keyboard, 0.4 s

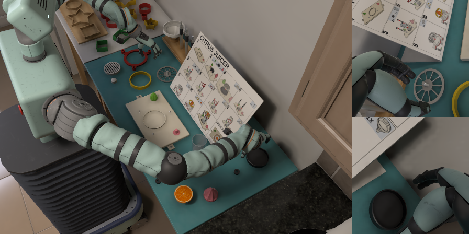R 282 1102 662, -1 100 1, 79 0 61, 81, tips 13 -17 100, 18 95 100, 3 96 102. L -126 1067 1118, 0 100 0, -98 0 19, 43, tips 12 -12 105, 17 -67 105, 3 -67 105. Base. Camera 1999, -1 81 59, 100 1 0

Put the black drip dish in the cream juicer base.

R> d28 f36 w12 q1
